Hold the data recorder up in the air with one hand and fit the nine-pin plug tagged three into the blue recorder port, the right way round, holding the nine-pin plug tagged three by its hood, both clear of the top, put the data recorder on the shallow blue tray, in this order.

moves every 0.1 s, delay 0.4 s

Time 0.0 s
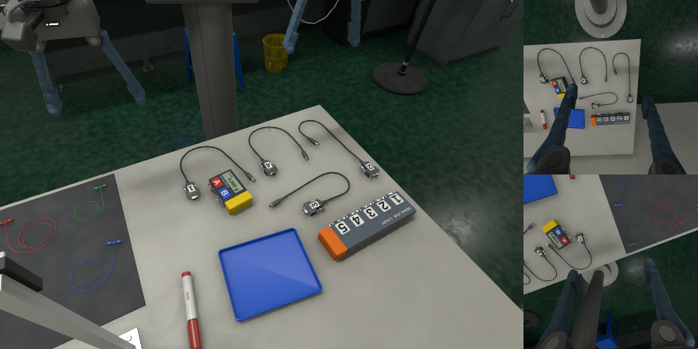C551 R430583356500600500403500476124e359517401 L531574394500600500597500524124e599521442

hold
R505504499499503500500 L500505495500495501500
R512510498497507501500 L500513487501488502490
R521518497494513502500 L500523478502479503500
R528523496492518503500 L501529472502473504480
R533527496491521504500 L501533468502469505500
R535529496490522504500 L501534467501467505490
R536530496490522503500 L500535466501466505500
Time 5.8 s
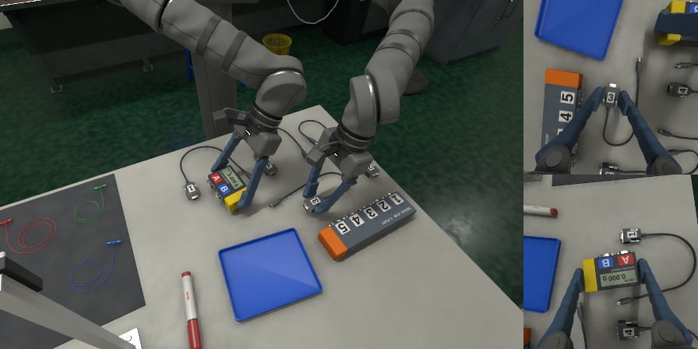C551 R484632349459587472444500583102e440544398 L532633341478597488453500588029e581561423

R510493500500477500500 L493491493501522500500
R510493500500477500500 L492494493500523500500
R510493500500476500500 L492495494500523500500
R509494499500476500500 L492494494500523500500
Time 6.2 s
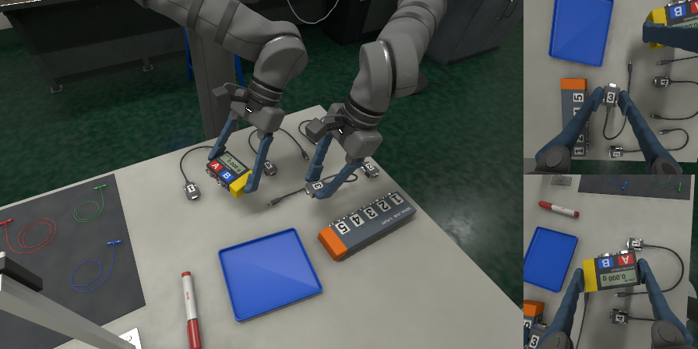C551 R486621349465587465429500570102e435534395 L530620340476597491467500594029e582553421

R510494500500476499500 L493495495500522500500
R510494500500477500500 L493494494500522500500
R510494500500477500500 L493495494500522500500
R510494501500477500500 L493495494500523500500
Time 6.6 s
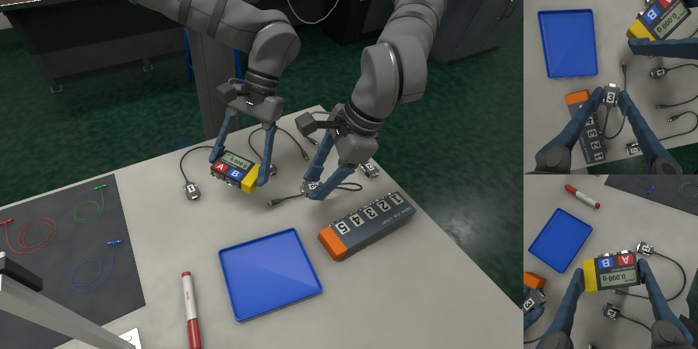C551 R489619349476587456412500548102e430532393 L528617337474597499493500600029e576550416

R510493500500476500500 L492494494500523499500
R510494501500476499500 L492495494500523499500
R510493501500476499500 L493494494500523499500
R510494501500477500500 L493495494500523500500
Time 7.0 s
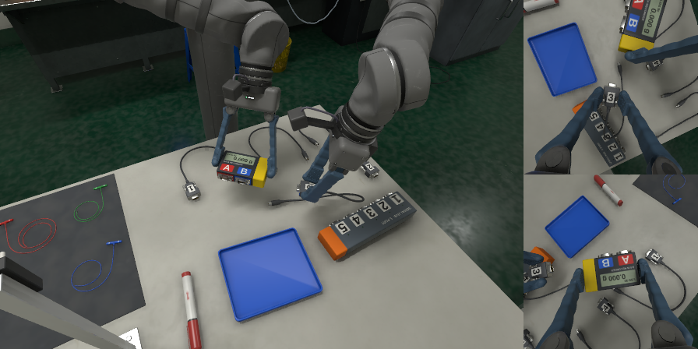C551 R493617349489587451402500522102e423532391 L525616335474596505519500598029e570547411

R510493501500476500500 L493494494500523500500
R510494501500477500500 L493494494500522500500
R510494501500476499500 L493495494500522499500
R510494502500477499500 L493495494500522499500
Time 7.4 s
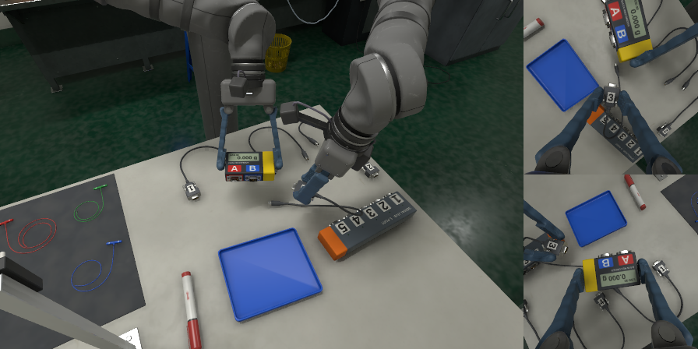C551 R496615349503587450400500494102e416533390 L523614334477597512545499589029e562544406

R509493501500477500500e483502499 L493495495500522499500
R508494502500480500500 L489495502500520500500
R506495501500484500500 L486497511500516500500
L484498518500510500500
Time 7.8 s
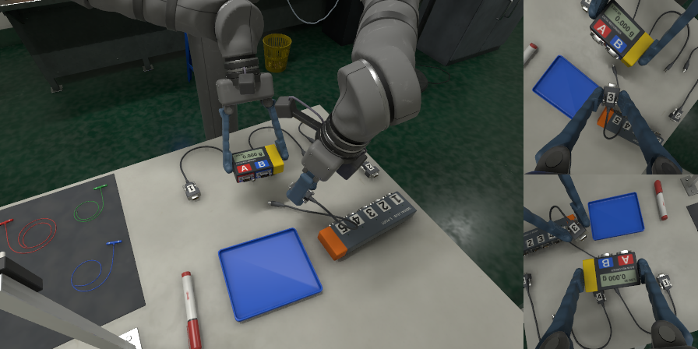C551 R500613350517587453406500466102e409535389 L520612332481597518567500574029e552541402

L485499520
R501500500 L489499515
hold
R500500500500500500500
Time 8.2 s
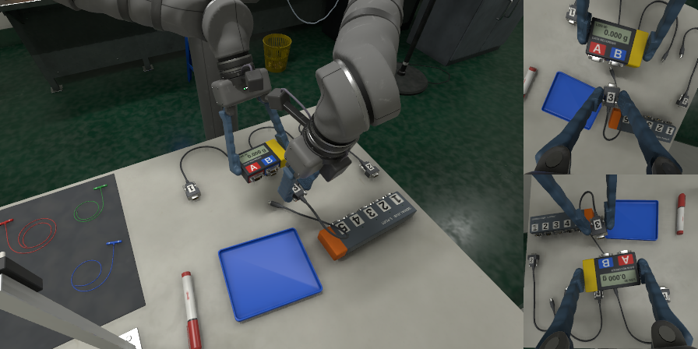C551 R502611350527587458416500446102e405536388 L517611333486597521582499557029e545539399

hold
hold
hold
hold
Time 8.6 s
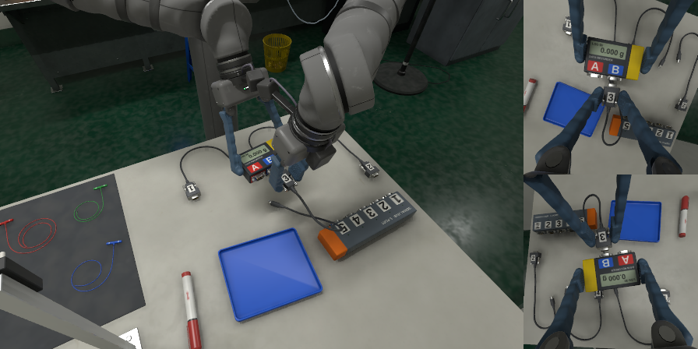C551 R503611350528587459417500445102e404536388 L513611337486597521583500555029e551539401

hold
hold
L499501502
L498502504
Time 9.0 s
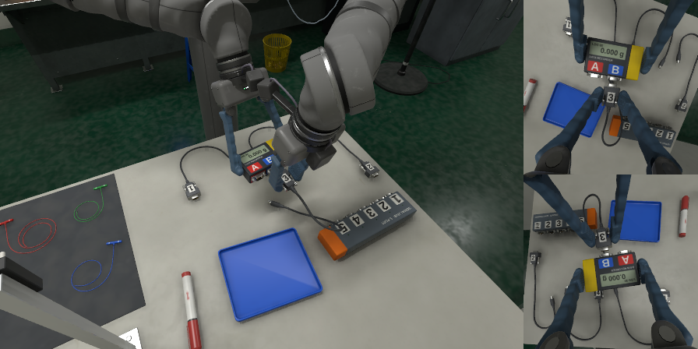C551 R503611350528587459417500445102e404536388 L513611337486597522583500556029e551539401

R500499499 L497502505
L496501505501500501500
hold
R501500499
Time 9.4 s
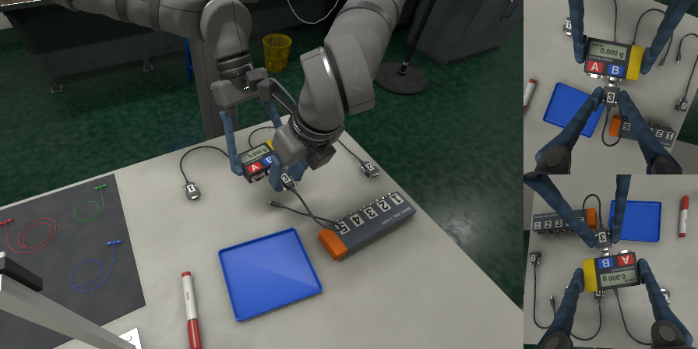C551 R503611350528587459417500445102e404536388 L513611338486597522583500556029e551539401

L498500502
hold
hold
R501499498 L497499503
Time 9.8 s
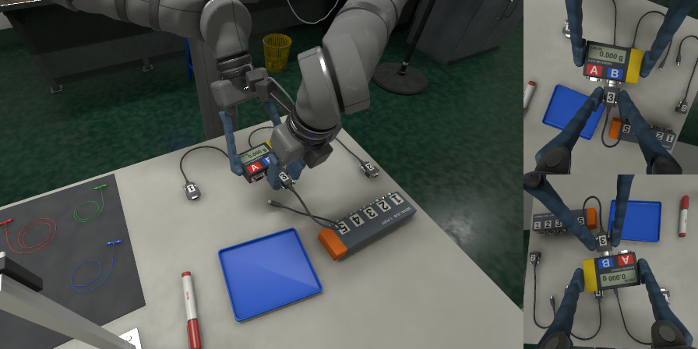C551 R503611350528587459417500445102e404536388 L512611339486596522583500556029e552539402

R501500497499500500500 L495499504501500501500
R501500495 L493499506502501501500
R502500494 L492499507502501502500
R502499494499501499500 L491499509503501502500
R502499493 L490498510
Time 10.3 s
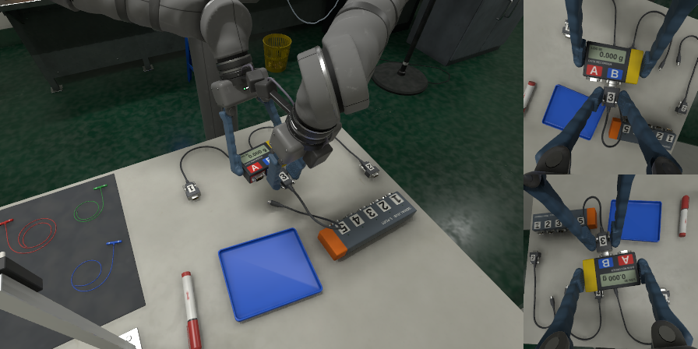C551 R503611350528587459417500445102e404536388 L512611339486597522583500556029e552539402

L489499510
L490499509
R503499493 L492500507502500502500
R502499495 L495500505
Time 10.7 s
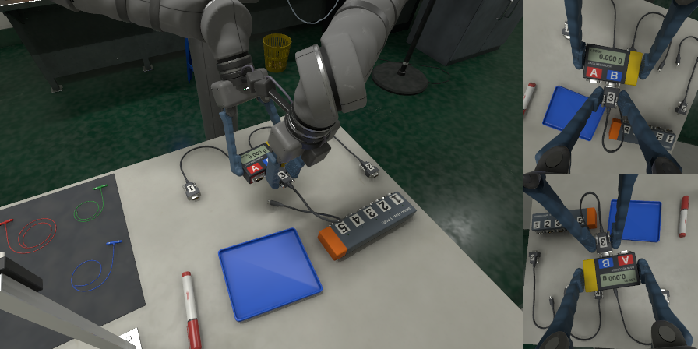C551 R503612350527587459417500444102e404536388 L512611340486596522583500555029e552539402

R502499497499500500500 L497501503501500501500
R501499499500500500500 L499502501500500500500
R501499500 L501502500
L502502499
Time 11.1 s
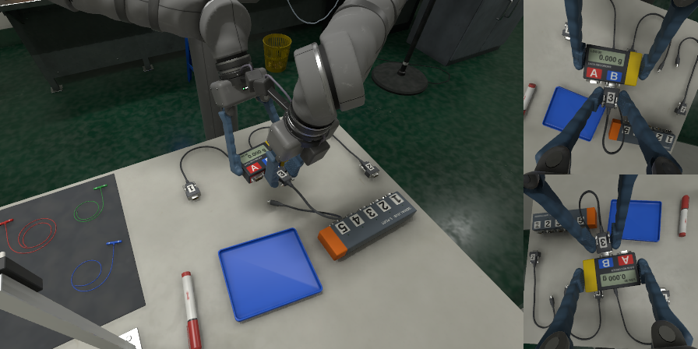C551 R502612350528587459417500444102e404536388 L511611340486597522583500555029e553539402

hold
L501501499499500499500
hold
hold
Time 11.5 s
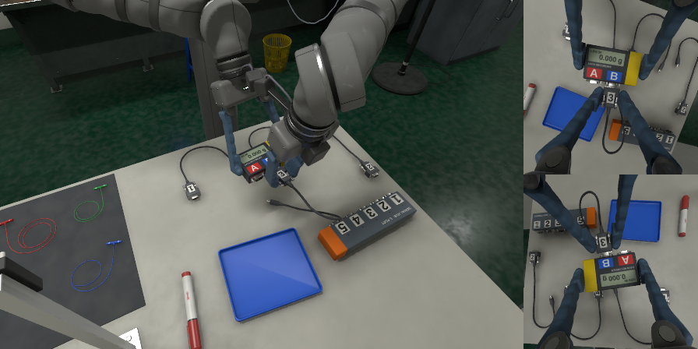C551 R502612350528587459417500444102e404536388 L511611340485596522583500555029e553539402

hold
hold
hold
hold
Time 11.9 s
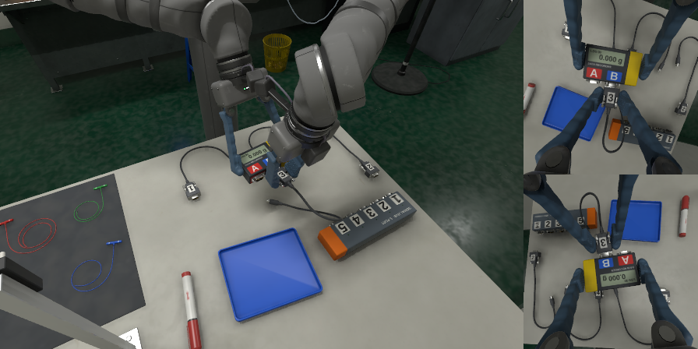C551 R503611350528587459417500444102e404536388 L512611340486597522583500555029e553539402

hold
hold
hold
hold
hold
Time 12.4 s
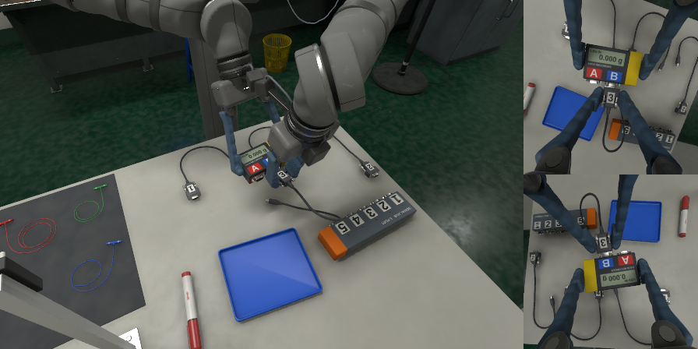C551 R503611350528587459417500444102e404536388 L512611340486597522583500555029e553539402

hold
hold
hold
hold
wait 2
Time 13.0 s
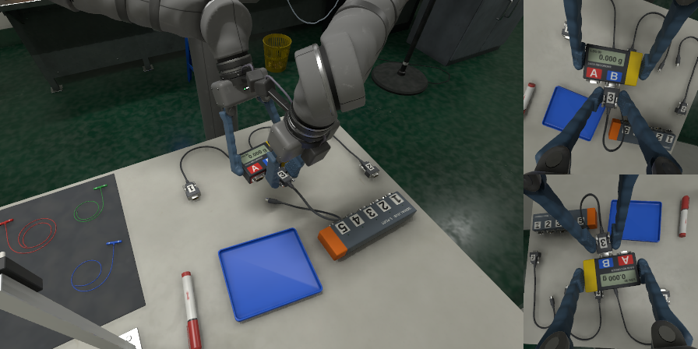C551 R503611350528587459417500444102e404536388 L512611340486597522583500555029e553539402

hold
hold
hold
hold
hold
